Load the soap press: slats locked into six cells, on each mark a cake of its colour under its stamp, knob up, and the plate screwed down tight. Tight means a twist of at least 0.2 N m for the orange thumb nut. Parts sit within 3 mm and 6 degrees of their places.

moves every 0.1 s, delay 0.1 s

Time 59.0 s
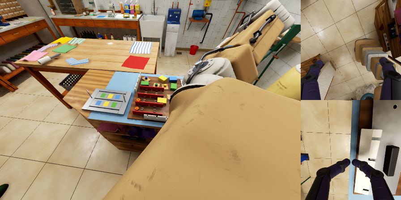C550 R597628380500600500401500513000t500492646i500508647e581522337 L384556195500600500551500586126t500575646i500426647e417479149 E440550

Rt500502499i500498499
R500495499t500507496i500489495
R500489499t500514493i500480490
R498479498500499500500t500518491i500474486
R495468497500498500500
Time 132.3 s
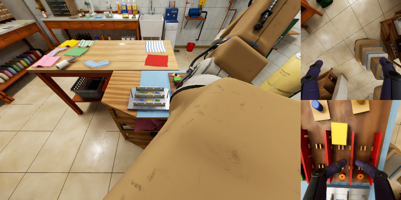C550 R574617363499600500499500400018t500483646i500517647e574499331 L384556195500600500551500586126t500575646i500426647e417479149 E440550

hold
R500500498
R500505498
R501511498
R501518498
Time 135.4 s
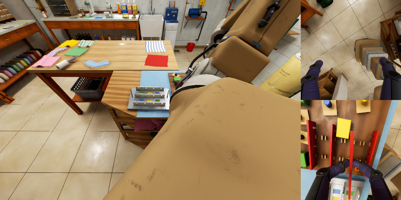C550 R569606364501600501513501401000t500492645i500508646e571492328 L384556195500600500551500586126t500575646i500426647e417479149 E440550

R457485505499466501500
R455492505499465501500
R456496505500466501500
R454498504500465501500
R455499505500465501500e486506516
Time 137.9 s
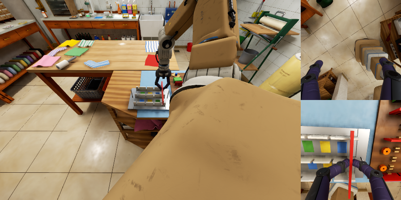C550 R517617371504600495600496497000t500492645i500508646e540501351 L385556195500600500551500586126t500575646i500426647e418479149 E440550

R500503498
R501504498
R501504499
R501504499
R500504499
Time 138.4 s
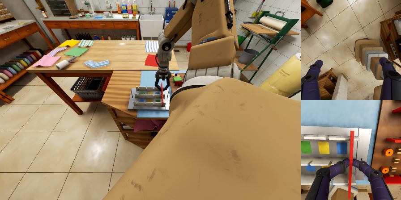C550 R517620371504600495600496497000t500492645i500508646e539503352 L385556195500600500551500586126t500575646i500426647e418479149 E440550

R500504499
R501503498
R501503498
R501504498
R500504499
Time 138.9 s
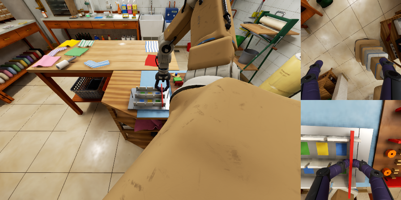C550 R517623371504600495600496497000t500492645i500508646e539505353 L385556195500600500551500586126t500575646i500426647e418479149 E440550

R500504499
R500504499
R501504499
R501503499
R501503498
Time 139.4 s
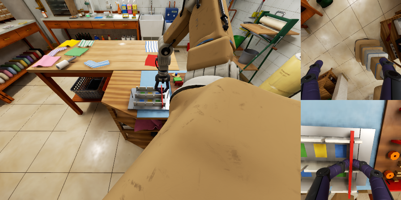C550 R517626371504600495600496497000t500492645i500508646e538508355 L385556195500600500551500586126t500575646i500426647e418479149 E440550

hold
R500500499
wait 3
R501498499
hold
hold
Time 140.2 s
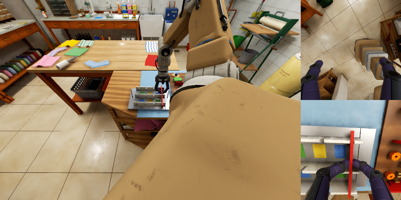C550 R517627371504600495600496497000t500492645i500508646e538509355 L385556195500600500551500586126t500575646i500426647e418479149 E440550

hold
R500499499t500513494i500479490
Rt500502499i500496499
Rt500498500i500502500
Rt500496500i500504500
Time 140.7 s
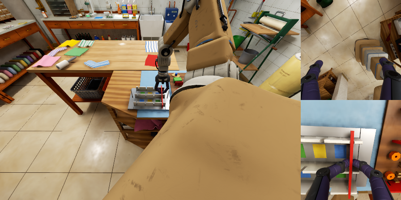C550 R517627371504600495600496497001t500491645i500509647e538509355 L385556195500600500551500586126t500575646i500426647e418479149 E440550

Rt500493500i500507500
Rt500492500i500508500
Rt500495501i500506500
Ri500503500
R501495498
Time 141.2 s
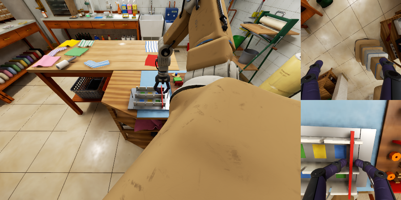C550 R517627371504600495600496497018t500482646i500517646e538509355 L385556195500600500551500586126t500575646i500426647e418479149 E440550

R501490498
R502482499500502500500
R507472502500506500500
R516469507501512500500
R529477513501521500500
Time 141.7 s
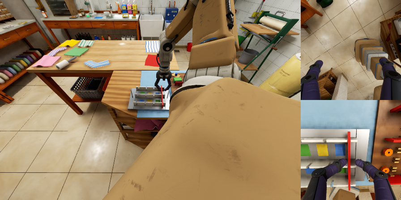C550 R519619372503600495600497491018t500482646i500517646e541504352 L385556195500600500551500586126t500575646i500426647e418479149 E440550

R539488518501529499500
R546494523501534499500
R548496524502536499500
R548498524502536500500
R548498523502537499500
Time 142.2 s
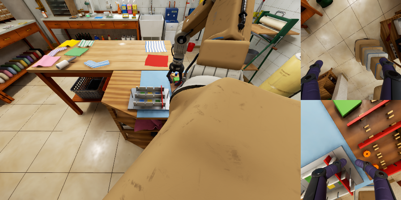C550 R539614383501600496580497440018t500482646i500517646e553502348 L385556195500600500551500586126t500575646i500426647e418479149 E440550

R548498523502537499500
R547498523502536499500
R546499523502535499500
R544500522502533499500
R538500518502529499500
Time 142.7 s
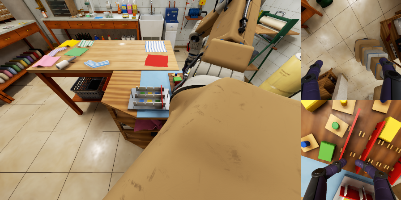C550 R566614396500600498522499403018t500482646i500517646e562512348 L385556195500600500551500586126t500575646i500426647e418479149 E440550

R529502513502523499500
R518505508501514499500
R509507503501506500500
hold
hold
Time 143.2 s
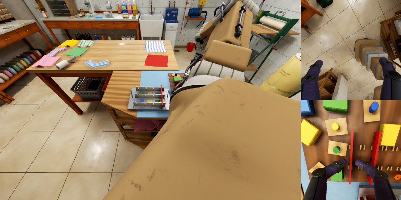C550 R574617401500600500499500400018t500482646i500517646e564518350 L385556195500600500551500586126t500575646i500426647e417479149 E440550

hold
R500504498
R501512498
R502520498
R502522498
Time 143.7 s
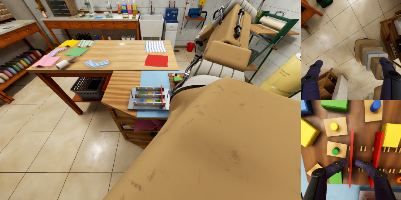C550 R575621401500600500499500400018t500482646i500517646e564520350 L385556195500600500551500586126t500575646i500426647e418479149 E440550

R501520498
R501512498
R500505498
hold
hold
